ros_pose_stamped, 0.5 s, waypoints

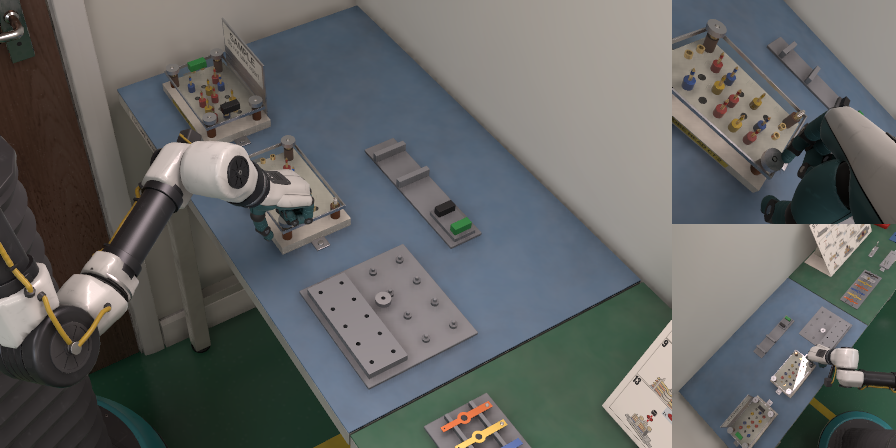R 386 -356 65, 0 0 -100, 96 -28 0, 21, tips 15 23 124, 14 75 126, 6 44 74, -10 40 66, -21 39 60. Base. Camera -386 -980 1145, 56 38 -74, 56 -83 -1
pose: {position: {x: 0.3862, y: -0.3557, z: 0.0647}, orientation: {x: 0.799, y: 0.602, z: 0.001, w: 0.003}}
gripper: {position: 0.0214}
thumb: {thumb_x: 0.0151, thumb_y: 0.0232, thumb_z: 0.1244}
index: {index_x: 0.0137, index_y: 0.0752, index_z: 0.1259}
middle: {middle_x: 0.0065, middle_y: 0.0439, middle_z: 0.0743}
ring: {ring_x: -0.0098, ring_y: 0.0404, ring_z: 0.0657}
little: {little_x: -0.0210, little_y: 0.0394, little_z: 0.0596}
base: {forward: 0.0000, left: 0.0000, turn_left: 0.000}

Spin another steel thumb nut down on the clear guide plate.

pose: {position: {x: 0.3711, y: -0.3502, z: 0.0649}, orientation: {x: 0.798, y: 0.603, z: 0.001, w: 0.000}}
gripper: {position: 0.0133}
thumb: {thumb_x: 0.0150, thumb_y: 0.0233, thumb_z: 0.1243}
index: {index_x: 0.0168, index_y: 0.0613, index_z: 0.1231}
middle: {middle_x: 0.0064, middle_y: 0.0440, middle_z: 0.0746}
ring: {ring_x: -0.0098, ring_y: 0.0405, ring_z: 0.0656}
little: {little_x: -0.0210, little_y: 0.0394, little_z: 0.0593}
base: {forward: -0.0002, left: 0.0002, turn_left: 0.000}
